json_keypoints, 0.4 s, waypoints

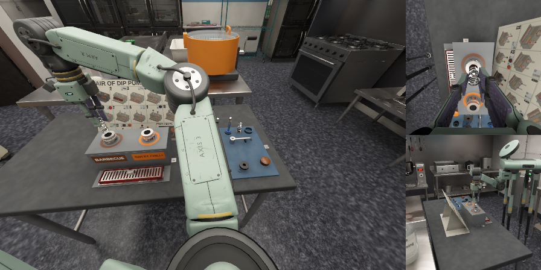R 507 501 1027, 0 0 -100, 92 39 0, 22. Base. Camera 235 25 1335, 69 22 -69, 30 -95 0
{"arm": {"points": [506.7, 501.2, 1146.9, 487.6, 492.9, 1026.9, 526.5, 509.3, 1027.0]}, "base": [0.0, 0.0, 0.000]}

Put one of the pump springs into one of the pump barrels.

{"arm": {"points": [506.7, 500.9, 1138.5, 491.0, 494.1, 1018.5, 523.1, 507.7, 1018.6]}}
